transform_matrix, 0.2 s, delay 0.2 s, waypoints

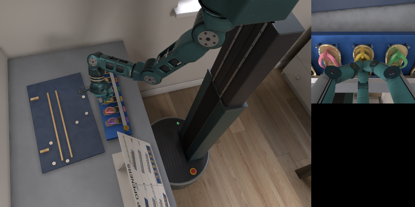R 428 -159 63, -19 -1 -98, -44 -89 9, 0, tips 0 -7 153, 6 4 153, -7 4 153. Base. Camera 419 488 1135, -19 -46 -87, -97 24 9
matrix: 0.879 -0.439 -0.189 0.428 -0.449 -0.894 -0.010 -0.159 -0.164 0.094 -0.982 0.063; gripper: 0.000; thumb: 0.000 -0.007 0.153; index: 0.006 0.004 0.153; middle: -0.007 0.004 0.153
base: 0.000 0.000 0.000

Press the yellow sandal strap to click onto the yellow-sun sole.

matrix: 0.880 -0.438 -0.186 0.428 -0.447 -0.895 -0.009 -0.159 -0.162 0.091 -0.983 0.047; gripper: 0.026; thumb: 0.000 0.018 0.137; index: -0.024 -0.014 0.128; middle: 0.022 -0.013 0.129
